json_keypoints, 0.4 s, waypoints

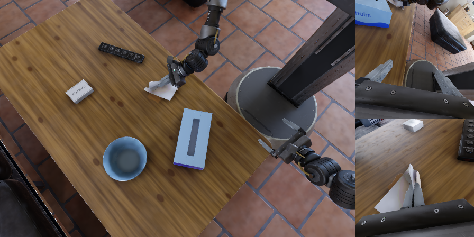R 496 -449 482, 66 -40 -64, -52 -85 0, 2. L 348 52 568, -28 -78 -55, -93 7 37, 110. Camera 774 -69 1308, -24 -23 -94, -72 69 2
{"right": {"points": [417.0, -400.1, 558.0, 501.7, -439.2, 481.7, 490.4, -457.8, 481.8]}, "left": {"points": [381.5, 146.4, 634.6, 287.4, 57.2, 592.0, 407.9, 47.6, 544.2]}}

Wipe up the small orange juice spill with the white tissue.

{"right": {"points": [476.8, -372.6, 556.9, 561.0, -412.1, 480.4, 550.4, -429.5, 480.4]}, "left": {"points": [381.8, 145.8, 634.5, 287.8, 56.6, 591.9, 408.3, 47.1, 544.1]}}
